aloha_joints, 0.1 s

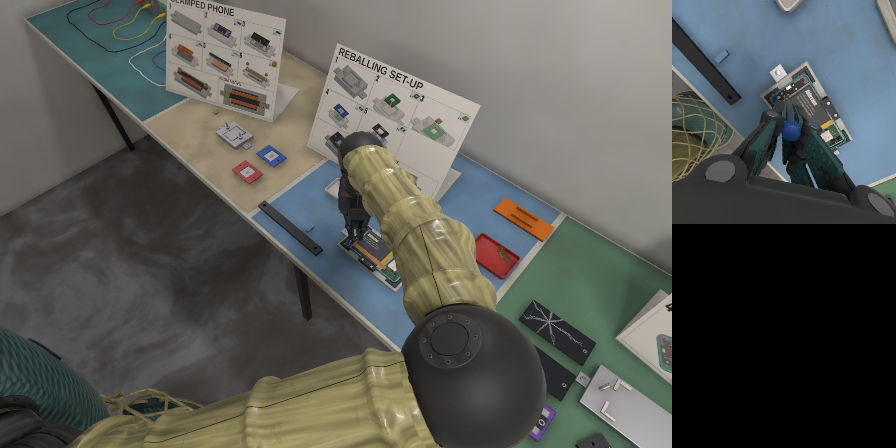R joints 132 50 36 106 -69 -66 -161, 718 -352 97, 0 0 -100, 34 -94 0, 8. Torso joints 548. Base. Camera 218 -550 856, 52 26 -81, 44 -90 -1
[2.309, 0.872, 0.634, 1.850, -1.197, -1.159, -2.805, 0.07, 0.548, 0.000, 0.000, 0.000]

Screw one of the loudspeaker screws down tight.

[2.310, 0.875, 0.632, 1.852, -1.199, -1.158, -2.805, 0.06, 0.548, 0.000, 0.000, 0.000]
